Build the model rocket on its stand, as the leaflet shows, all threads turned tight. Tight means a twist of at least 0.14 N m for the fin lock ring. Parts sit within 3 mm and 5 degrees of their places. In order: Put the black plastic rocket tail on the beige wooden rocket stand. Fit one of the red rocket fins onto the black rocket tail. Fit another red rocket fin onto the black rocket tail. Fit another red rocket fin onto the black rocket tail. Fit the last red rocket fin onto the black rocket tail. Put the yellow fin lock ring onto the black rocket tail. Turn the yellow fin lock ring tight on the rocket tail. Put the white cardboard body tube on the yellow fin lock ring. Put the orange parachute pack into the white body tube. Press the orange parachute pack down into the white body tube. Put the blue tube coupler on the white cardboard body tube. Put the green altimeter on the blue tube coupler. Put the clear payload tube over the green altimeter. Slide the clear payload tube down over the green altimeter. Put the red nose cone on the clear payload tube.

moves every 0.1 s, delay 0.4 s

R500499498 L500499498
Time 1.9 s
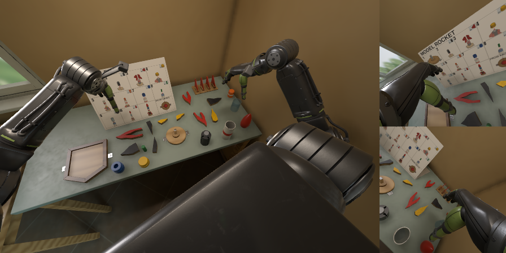C556 R547603368500600499444500583096t515488623i521606624m504606625r487607622l472604602e599595298 L421605351501600500555500417096t515512623i521394624m504394625r487393622l472396602e399570263

hold
Li501500500r500511501l500502501
Li502500500m501500500r500542494l502524507
R499498499 Lm502500500r502563467l506554496
Lr503549448l507560467
Li501500500l505536455
Ll501509466
Ll500499485
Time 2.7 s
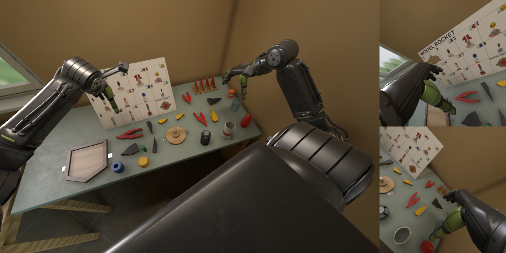C556 R547604368500600499444501583096t515488623i521606624m504606625r487607622l472604602e599595297 L421605351501600500555500417096t515512623i523395624m505394625r487425619l473413608e399570263

Lr500500498l500499496
Lr500499496l500499498
Ri501500500r500489501l500498501
Ri502500500m501500500r500458494l502476507 Lr500500498
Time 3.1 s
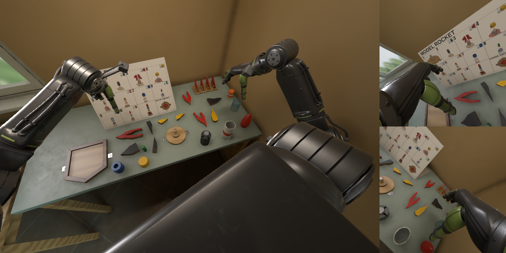C556 R547603368500600499444501583096t515488623i521606624m504606625r487607622l472604602e599594298 L421605351501600500555500417096t515512623i524395624m506394625r490461571l479462563e399570263

Rm502500500r502437467l506446496 Lr500500499
Rm502500500r503452448l507440467
Ri501500500l505464455
Rl501491466
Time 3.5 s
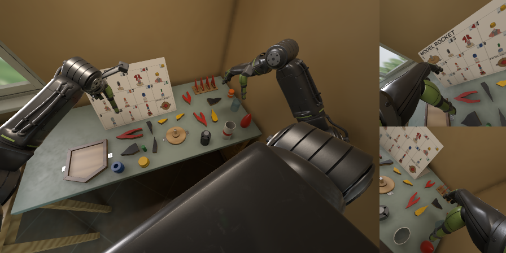C556 R547603368500600499444501583096t515488623i522605624m504606625r487598623l472602604e599594298 L421605351501600500555500417096t515512623i524395624m506394625r490460567l478461560e399570263

Rl500501485
Rt500501500i500499500m500499500r500500495
R495501492500498500500t500512501i500485501m500488500l500501498
R486506483500494500500
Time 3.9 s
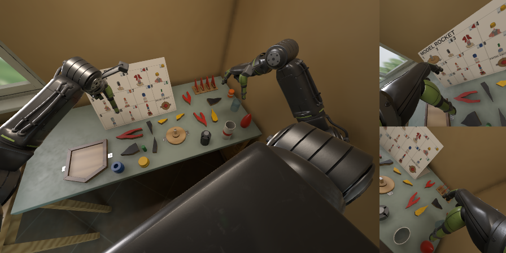C556 R547603368500600499444501583096t515488623i523605624m506606625r490540572l479537569e599594298 L421605351501600500555500417096t515512623i524395624m506394625r490460566l478461560e399570263

R477511473500491500500t500512501i500495500m500488500
R471516466501489500500t500505500i500498500m500495500
R468520464501487500500m500499500
R468523464500486500500t500508500i500494500m500498500r500500499l501500499
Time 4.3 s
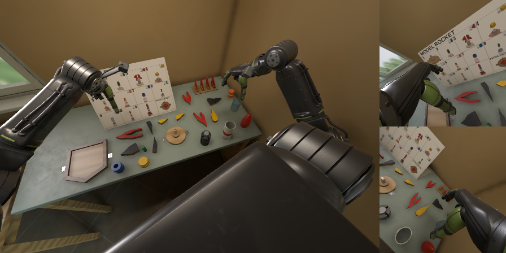C556 R545604366500600499442501582087t515495624i524595626m506599625r490540566l478539560e599595297 L421605351501600500555500417096t515512623i524395624m506394625r490460566l478461560e399570263

R471528466500487500500t500502500i501500500m500499500r500501500l501500500
R473532469500487500500t500499500i500501500
R477536473500487500500
R481541478500487500500
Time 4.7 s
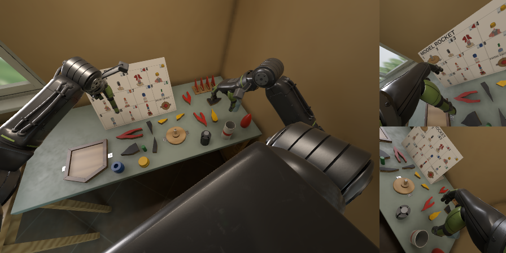C556 R532612352500600500429500570073t515503624i524591625m506592625r490540566l478539560e598600292 L421605351501600500555500417096t515512623i524395624m506394625r490460566l478461560e399570263

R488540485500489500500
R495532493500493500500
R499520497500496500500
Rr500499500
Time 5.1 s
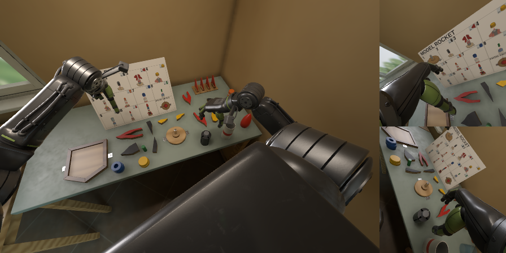C556 R522627340501600500416500555071t515504624i524590625m506591625r490541566l479539560e596604284 L421605351501600500555500417096t515512623i524395624m506394625r490460566l478461560e399570263

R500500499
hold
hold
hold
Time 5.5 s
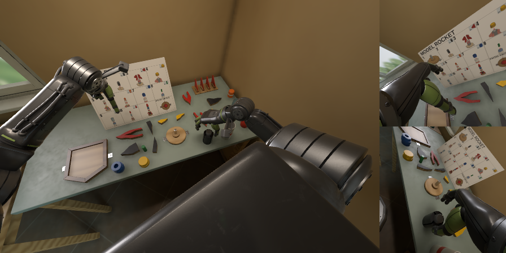C556 R519640337501600500411501546072t515504624i524590625m506591625r490541566l479539560e596606279 L421605351501600500555500417096t515512623i524395624m506394625r490460566l478461560e399570263

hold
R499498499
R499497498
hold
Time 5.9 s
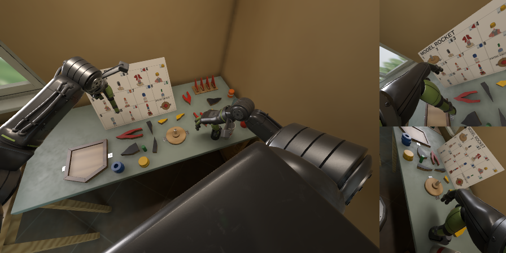C556 R519640338501600500411501546072t515504624i524590625m506591625r490540566l479539560e596606279 L421605351501600500555500417096t515512623i524395624m506394625r490460566l478461560e399570263

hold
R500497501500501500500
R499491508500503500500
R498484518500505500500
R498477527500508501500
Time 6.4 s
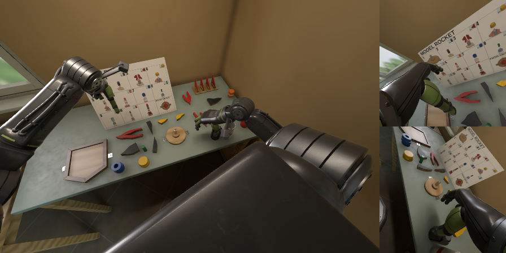C556 R519639337501600500411501546072t515504624i524590625m506591625r490540566l479539560e596606279 L421605351501600500555500417096t515512623i524395624m506394625r490460566l478461560e399570263

R497472533500510500500e487501531
R496470534500510500500
R497469535500510500500
R497469535501511500500
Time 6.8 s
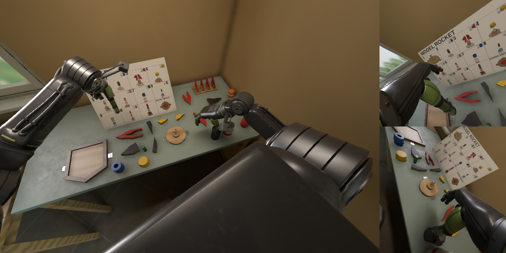C556 R519635343500600500414501551072t515504624i524590625m506591625r490540566l479539560e595606283 L421605351501600500555500417096t515512623i524395624m506394625r490460566l478461560e399570263

R497468535501511500500
R496469535501510500500
R496469535501510500500
R497469535500511501500
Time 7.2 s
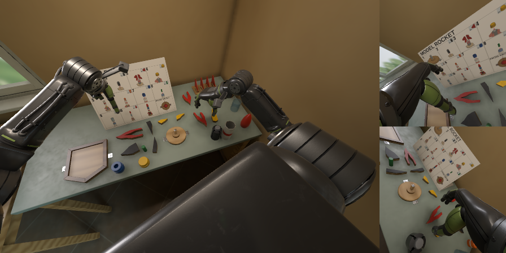C556 R518622359500600499423501564072t515504624i524590625m506591625r490540566l479539560e589605297 L422605351501600500555500417096t515512623i524395624m506394625r490460566l478461560e399570263

R497469534500510501500
R497474529501508500500
R498479522501507500500
R499487512
